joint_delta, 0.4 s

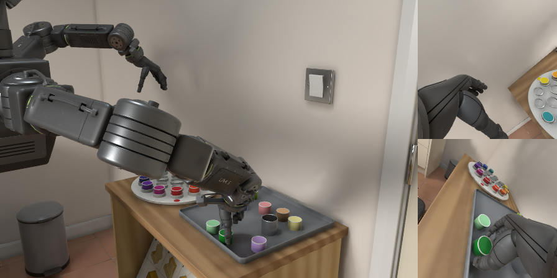R joints 89 80 -118 102 120 -36 -62, 433 -339 28, 0 0 -100, 49 87 1, 28, tips 13 11 105, 12 67 106, 5 37 62, -8 34 55, -18 33 50. L joints 129 54 -116 111 82 -67 59, 535 215 304, 0 0 -100, -100 0 0, 81, tips 13 10 103, 18 -89 104, 3 -90 105, -11 -90 102, -24 -88 86. Torso joints 742. Base. Camera -52 -960 481, 55 79 -27, 82 -58 -1

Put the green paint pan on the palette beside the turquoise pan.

R499500500499501501498488t500508500i500491500m500500500r500500500l500500500 B500500500
